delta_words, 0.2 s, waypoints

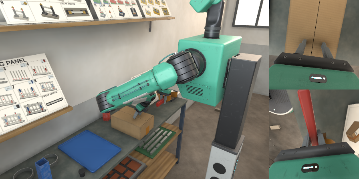R 246 722 1458, -1 100 -1, -82 0 57, 22. L 24 700 1195, -36 90 26, 59 0 80, 53. Base. Camera 1619, 0 39 92, 100 -1 0

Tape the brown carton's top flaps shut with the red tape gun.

R left 38 up 41 near 22 tipnear 10 ccw 1 tipleft 9 close 22 L right 1 down 6 tipaway 0 open 1 B500500500
